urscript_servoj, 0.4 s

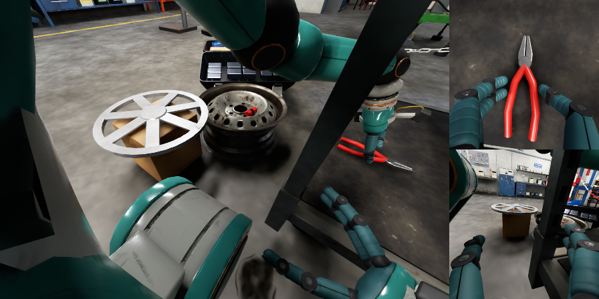R joints 14 13 -11 103 102 -56 -31, 315 1 285, 28 96 -7, 95 -27 14, 126, tips 0 -75 146, 12 74 147, -12 74 147. L joints 95 11 -33 42 46 -62 31, 666 -93 226, 10 -40 -91, -99 1 -12, 50, tips 0 32 145, 12 -35 147, -12 -36 147. Torso joints 44. Head 37 46. Camera 161 49 562, 55 42 -72, 60 -80 0
servoj([0.2501, 0.2293, -0.1854, 1.8035, 1.7845, -0.9790, -0.5461]) # right
rq_move(0) # right
set_thumb([0.000, -0.075, 0.146]) # right
set_index([0.012, 0.074, 0.147]) # right
set_middle([-0.012, 0.074, 0.147]) # right
servoj([1.6566, 0.1844, -0.5794, 0.7350, 0.8103, -1.0752, 0.5360]) # left
rq_move(154) # left
set_thumb([0.000, 0.032, 0.145]) # left
set_index([0.012, -0.035, 0.147]) # left
set_middle([-0.012, -0.036, 0.147]) # left
set_torso([0.044])
set_head([0.6468, 0.8029])

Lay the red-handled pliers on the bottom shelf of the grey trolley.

servoj([1.6487, 0.1855, -0.5822, 0.7417, 0.8051, -1.0730, 0.5421]) # left
rq_move(116) # left
set_thumb([0.000, 0.047, 0.146]) # left
set_index([0.012, -0.039, 0.147]) # left
set_middle([-0.012, -0.039, 0.147]) # left
